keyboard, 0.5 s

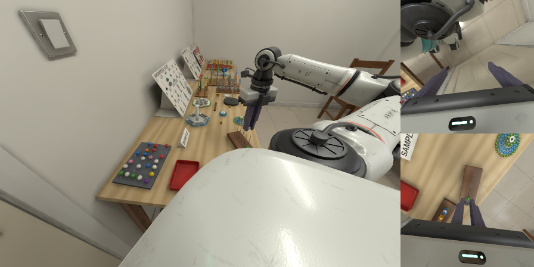R 206 348 468, 0 100 0, 95 1 32, 17. L -251 198 -269, 0 100 0, -50 0 -87, 128. Base. Head -60 39. Camera 488, 0 63 77, 100 0 0

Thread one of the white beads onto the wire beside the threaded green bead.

R> d6 f8 x3
